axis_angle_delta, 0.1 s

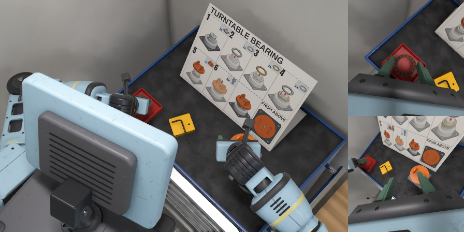R 432 -152 202, 53 37 -77, 51 -86 -6, 60. L 461 208 60, 56 17 -81, 30 -95 1, 58. Base. Camera -36 -322 1332, 35 28 -89, 53 -85 -6

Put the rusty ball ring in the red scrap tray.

right position: 0.0 0.0 0.0
left position: 0.5 0.0 -1.9; rotation: 0.32 0.92 -0.22 0.1; gripper: 5.0
